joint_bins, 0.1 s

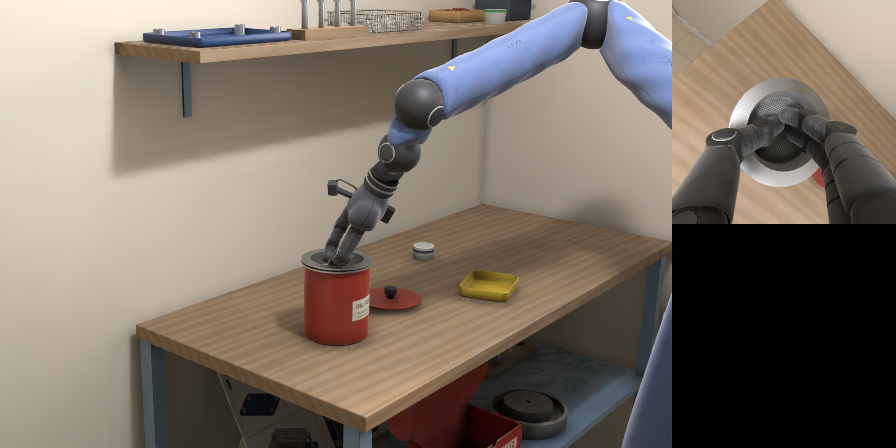R joints 122 22 -117 111 -61 -8 -132, 831 -11 159, 51 6 -86, 55 -79 28, 0, tips 0 -11 176, 15 3 174, -15 15 179. Torso joints 600. Base. Camera -293 1249 708, 64 -72 -27, -74 -67 1

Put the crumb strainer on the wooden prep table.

132 128 128 128 128 132 128 1 128 128 128 128 128 128 128 128 128 127 128 128 128
